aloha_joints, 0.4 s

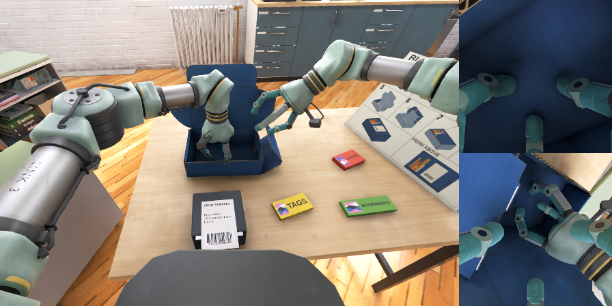R joints 103 34 -108 73 -55 73 90, 588 -95 932, -3 70 -71, -3 71 70, 71, tips 0 -41 146, 39 22 146, -39 22 146. L joints 91 9 -100 65 -115 98 118, 589 35 797, 0 0 -100, -5 100 0, 45, tips 0 31 146, 25 -15 146, -25 -16 146. Torso joints 243. Base. Head 0 44. Camera 106 0 1282, 71 0 -70, 0 -100 0
[1.593, 0.161, -1.738, 1.142, -2.010, 1.718, 2.065, 0.31, 0.000, 0.031, 0.146, 0.025, -0.015, 0.146, -0.025, -0.016, 0.146, 1.793, 0.600, -1.885, 1.274, -0.969, 1.273, 1.572, 0.50, 0.000, -0.041, 0.146, 0.039, 0.022, 0.146, -0.039, 0.022, 0.146, 0.243, 0.000, 0.000, 0.000, 0.001, 0.773]

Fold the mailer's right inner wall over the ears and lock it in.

[1.580, 0.160, -1.739, 1.140, -2.013, 1.707, 2.069, 0.39, 0.000, 0.030, 0.146, 0.034, -0.022, 0.148, -0.032, -0.017, 0.148, 1.843, 0.663, -1.968, 1.209, -1.016, 1.409, 1.431, 0.52, 0.000, -0.044, 0.146, 0.039, 0.022, 0.146, -0.038, 0.023, 0.146, 0.242, 0.000, 0.000, 0.000, -0.001, 0.772]
